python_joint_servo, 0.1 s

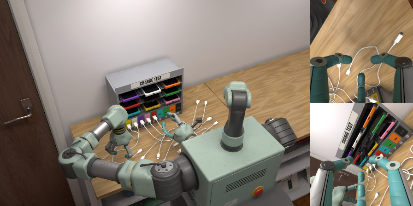R joints 27 15 -72 133 -18 -101 -90, 465 -1 171, 99 14 -1, -1 0 -100, 44, tips 0 -30 147, 26 15 147, -26 15 147. L joints 73 46 -80 107 114 -111 -10, 474 232 52, 0 0 -100, 27 96 0, 48, tips 0 32 132, 28 -16 133, -28 -16 132. Torso joints 392. Base. Camera -544 495 1253, 69 -30 -66, -42 -91 -3
right.servo_j([0.472, 0.267, -1.253, 2.314, -0.321, -1.761, -1.577])
right.gripper.move(0.044)
right.move_thumb(0.000, -0.030, 0.147)
right.move_index(0.026, 0.015, 0.147)
right.move_middle(-0.026, 0.015, 0.147)
left.servo_j([1.279, 0.796, -1.400, 1.863, 1.994, -1.938, -0.172])
left.gripper.move(0.048)
left.move_thumb(0.000, 0.032, 0.132)
left.move_index(0.028, -0.016, 0.133)
left.move_middle(-0.028, -0.016, 0.132)
torso.move(0.392)
base.move(0.000, 0.000, 0.000)

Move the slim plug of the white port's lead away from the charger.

right.servo_j([0.472, 0.266, -1.254, 2.314, -0.321, -1.761, -1.577])
left.servo_j([1.289, 0.622, -1.399, 1.804, 2.007, -1.992, -0.389])
left.move_index(0.027, -0.016, 0.133)
